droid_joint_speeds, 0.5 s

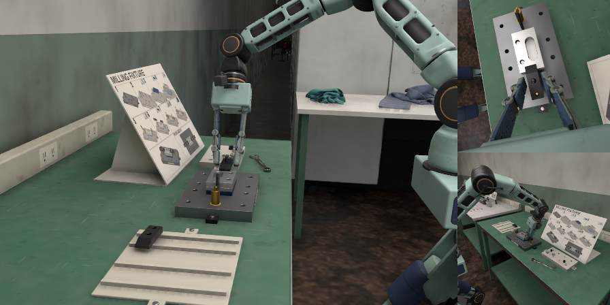R joints 45 44 37 88 2 62 74, 548 -67 78, 0 45 -89, 100 0 0, 36. Torso joints 321. Base. Camera 413 1092 387, 11 -96 -25, -99 -12 3

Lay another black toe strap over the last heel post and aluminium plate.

[-0.06, -0.09, 0.02, -0.03, 0.05, 0.08, 0.08, 0.74, 0.000, 0.000, 0.000, 0.000]
